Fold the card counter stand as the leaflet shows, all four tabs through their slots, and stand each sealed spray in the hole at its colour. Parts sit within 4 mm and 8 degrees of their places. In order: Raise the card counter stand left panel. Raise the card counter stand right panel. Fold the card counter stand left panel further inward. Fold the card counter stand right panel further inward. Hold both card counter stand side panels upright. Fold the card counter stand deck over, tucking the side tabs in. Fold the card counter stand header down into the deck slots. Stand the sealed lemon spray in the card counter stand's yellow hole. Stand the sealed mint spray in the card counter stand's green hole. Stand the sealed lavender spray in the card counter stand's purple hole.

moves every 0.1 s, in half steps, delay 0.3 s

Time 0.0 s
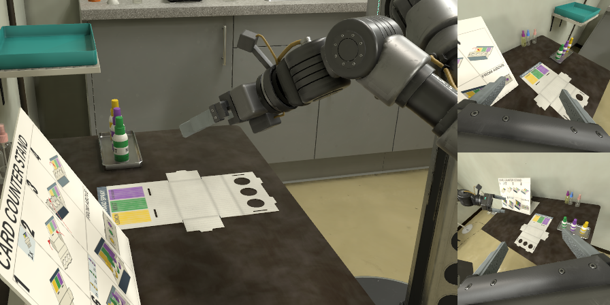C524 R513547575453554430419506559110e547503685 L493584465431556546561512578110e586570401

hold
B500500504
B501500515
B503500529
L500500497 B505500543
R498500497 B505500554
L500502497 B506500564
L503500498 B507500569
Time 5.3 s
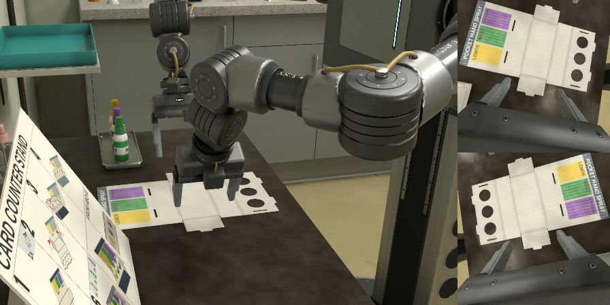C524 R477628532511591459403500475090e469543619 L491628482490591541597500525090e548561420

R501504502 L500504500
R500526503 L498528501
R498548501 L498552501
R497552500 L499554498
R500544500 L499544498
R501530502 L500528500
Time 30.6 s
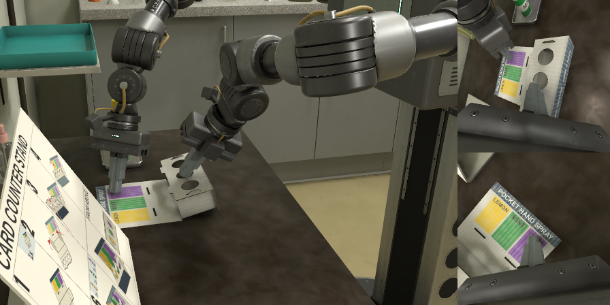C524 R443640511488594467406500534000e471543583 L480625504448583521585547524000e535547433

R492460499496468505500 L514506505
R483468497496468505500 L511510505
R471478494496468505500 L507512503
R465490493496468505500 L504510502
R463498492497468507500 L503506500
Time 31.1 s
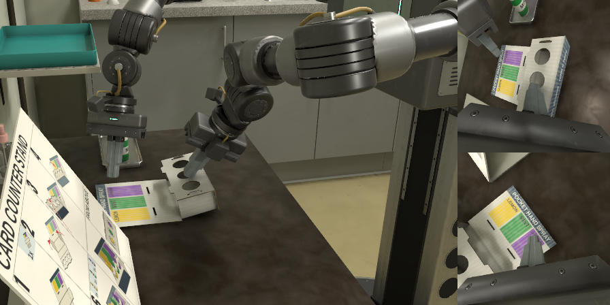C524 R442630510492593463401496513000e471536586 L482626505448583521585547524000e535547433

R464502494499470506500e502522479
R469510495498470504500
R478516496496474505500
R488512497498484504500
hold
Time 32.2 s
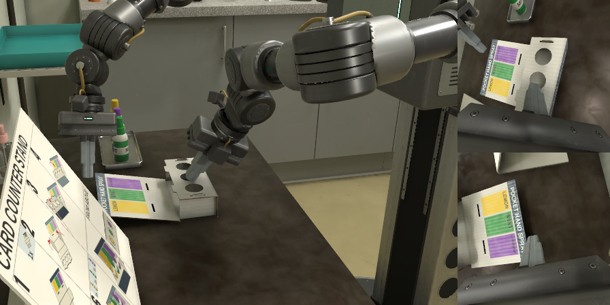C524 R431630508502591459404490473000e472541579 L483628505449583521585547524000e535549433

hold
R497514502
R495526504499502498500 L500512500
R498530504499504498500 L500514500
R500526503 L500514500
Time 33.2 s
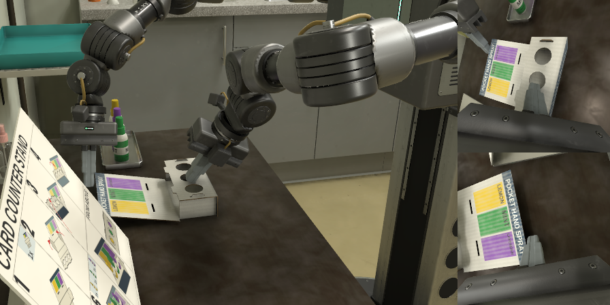C524 R431636509501591458404490475000e472545580 L483629505448583521585547524000e535550433

R529450506501500494500
R533454508503500493500
R536456509503500493500
R541460510501500492500
R544464510501498492500
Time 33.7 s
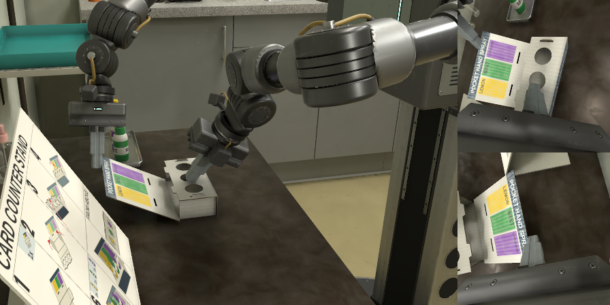C524 R436625511501591458403490476000e471535586 L483629505448583521585548524000e535550433

R547470511501498492500
R550472511501500492500
R553476511503500493500
R553480511503500493500
R548486512
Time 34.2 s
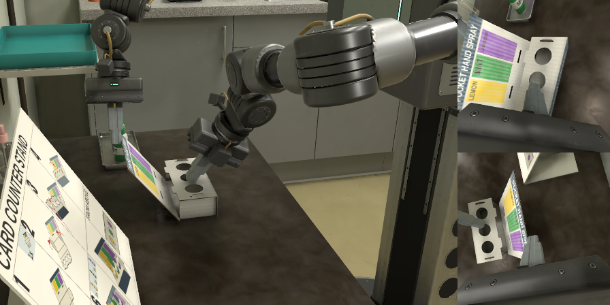C524 R447613513506591459403496475000e471525593 L483629505448583521585548524000e535550433

R543492511
R535496511
R529500509
R522500506
R517500503
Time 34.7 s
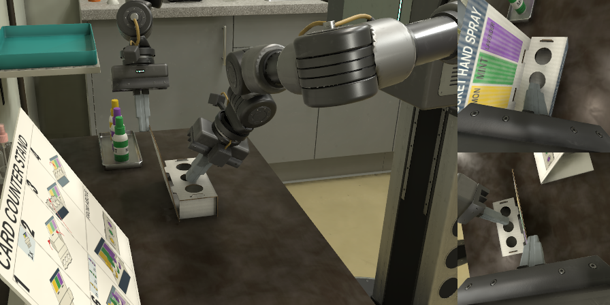C524 R459608516510591461403500476000e471521600 L483629505448583521585548524000e535550433

R514500502
R511502502
R506502501
hold
R502502499
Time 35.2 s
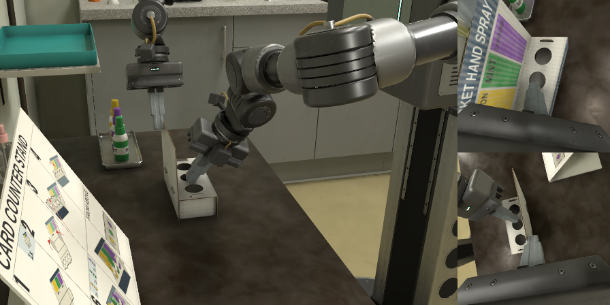C524 R467607518510591461403500475000e471520603 L483629505448583521585548524000e535550433

hold
R497500500 L499514498
R478490504500502500500 L499502498
R457480512500506500500 L503490498
R450476526500518500500 L519472489
R456478539502530499500 L534460475502498499500
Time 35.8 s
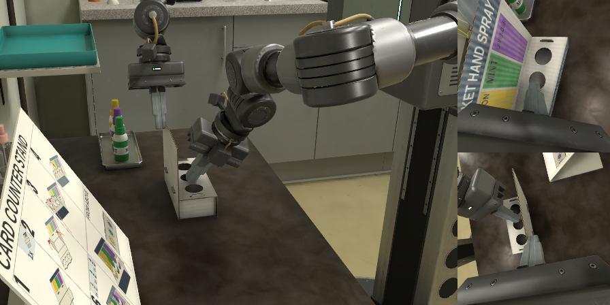C524 R467607519510591461403500476000e471520603 L483629505448583521585547524000e535550433

R463480548502538499500 L545464450507490490500
R469486552500538500540 L547476429513482481540
R471494555500538500540 L548482419517478476540
R473500559502538499540 L547486415519476474540e569476431
R474504560503536500540 L544488414519476474532
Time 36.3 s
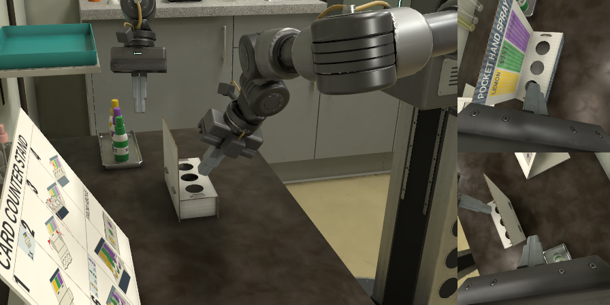C524 R455601528501592460400501499000e472517611 L490621497451585522586542530000e539544427

R478506562503536500533 L539488413517476476500
R480508561500538500500 L531492416517478476500
R480508561500538500500 L526494422515480477500
R479510560502536499500 L520498436512484482500
R477508561502536499500 L515498449509486486500
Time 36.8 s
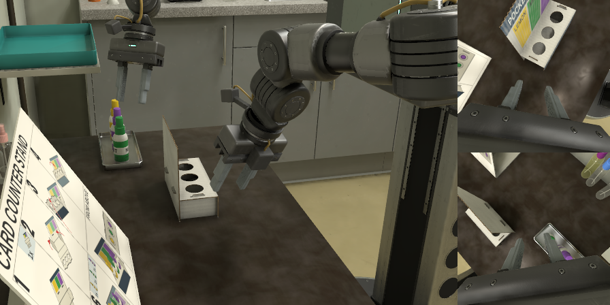C524 R448602544487592463406501534045e474518625 L502618474466590527583515553045e559539409

R480508561503536500500 L509500474
R480508561503536500500
R480508564502536499500e513500532 L500500500
R480508561500536500500
R483510562502538499500
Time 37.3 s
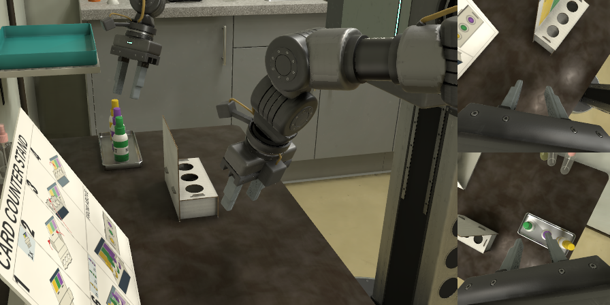C524 R443604561476592470423500564045e476520636 L506617461474591532577500563045e571539402

R482512560503536500500
R485522548503524500500
R491528531500512500500
R496520515
R499508506500502500500
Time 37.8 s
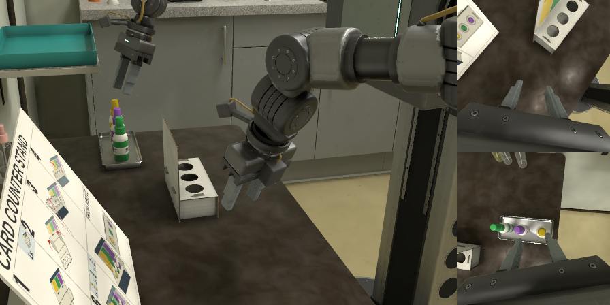C524 R438607577468593480448500585045e479521644 L506617461474591531577500563045e571539402

L500500500
hold
hold
hold
hold
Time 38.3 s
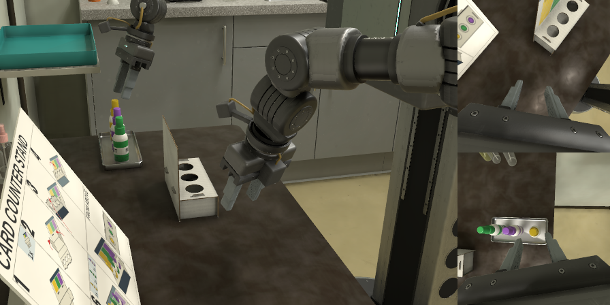C524 R437611580467593482451500587045e480524646 L506617461474591531577500563045e570539402

hold
R494516495 L502500499
R487536492
R484546494
R484542494
R488534497e491514484
R492526496
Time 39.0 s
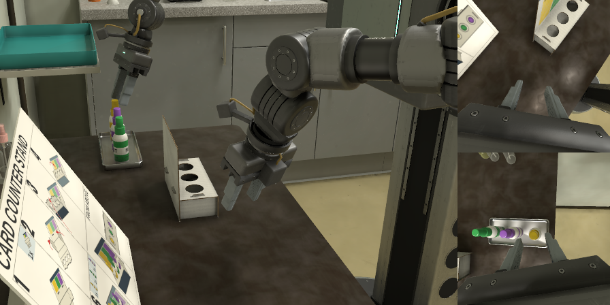C524 R435616579468593482451500587045e478526645 L506617461474591531577500563045e571539402

R495512496
R499504498
hold
R500500500500500500472
hold
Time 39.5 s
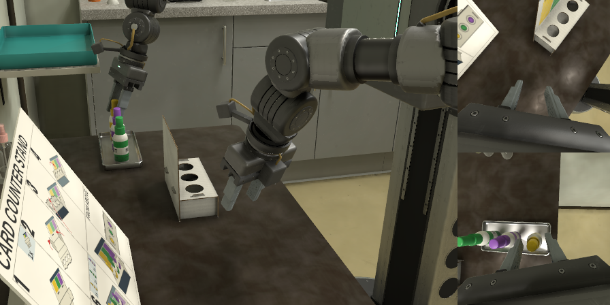C524 R432622578468593482451500587045e476530641 L506617461474591531577500563045e571539402

hold
hold
hold
hold
R506474495500500500493
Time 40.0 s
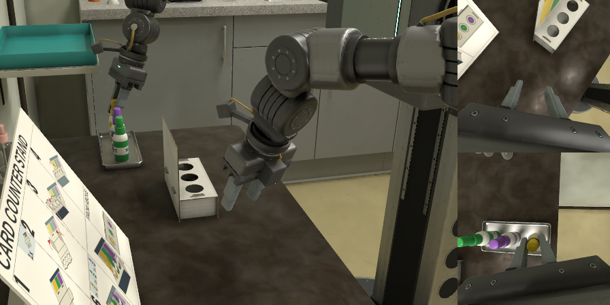C524 R432623578468593482451500587022e476530641 L506617461474591531577500563045e571539402

R518450487500500500504
R542452470
R564468449
R576478438
R578484437e487472441
R579486438e488470432
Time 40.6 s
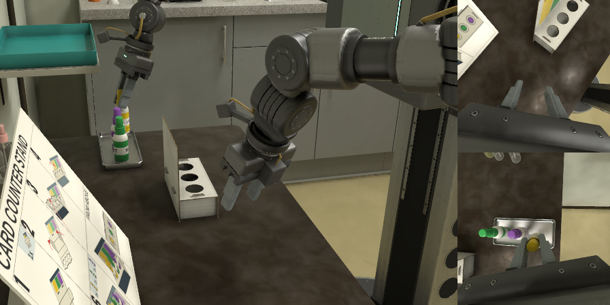C524 R437615575467593481451501587022e477526641 L506617461474591531577500563045e571539402

R579486438e489470427
R579486436
R575486433
R569490428 L500500500
R560492420
